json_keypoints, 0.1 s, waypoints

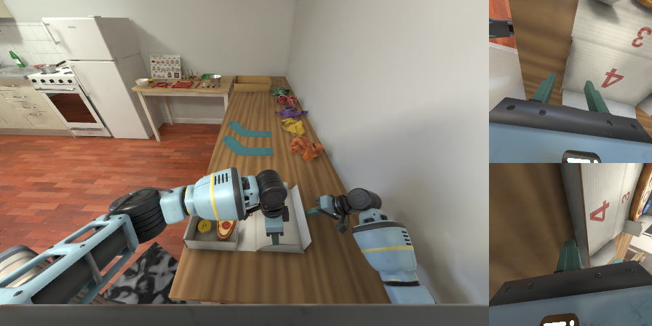R 483 -265 44, 29 52 -80, 4 83 56, 0. L 371 -99 112, -8 -16 -98, 100 -5 -7, 56. Base. Head 0 41. Camera 115 0 638, 75 0 -66, 0 -100 0
{"right": {"points": [448.2, -327.9, 140.5, 483.0, -273.3, 38.9, 483.7, -256.7, 50.1]}, "left": {"points": [379.6, -79.7, 229.8, 408.3, -100.8, 109.2, 332.9, -97.2, 114.3]}, "base": [0.0, 0.0, 0.000], "head": [-0.001, 0.720]}

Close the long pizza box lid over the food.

{"right": {"points": [447.8, -326.6, 141.2, 482.9, -273.4, 39.0, 483.7, -256.7, 50.0]}, "left": {"points": [367.9, -130.0, 212.1, 395.3, -149.3, 90.8, 320.0, -145.1, 96.7]}, "base": [0.0, -0.1, 0.000], "head": [-0.002, 0.722]}
